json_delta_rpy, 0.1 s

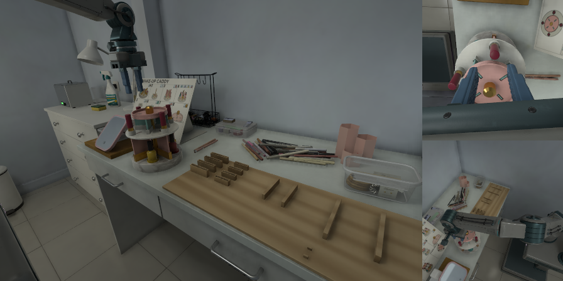R 593 308 263, 0 0 -100, 99 11 0, 40. Base. Camera 177 -368 349, 72 59 -37, 61 -79 -7

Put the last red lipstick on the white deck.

{"arm": {"position": {"x": -2.3, "y": -3.5, "z": 17.6}, "rotation": {"roll": 0.0, "pitch": -0.6, "yaw": 0.0}}}
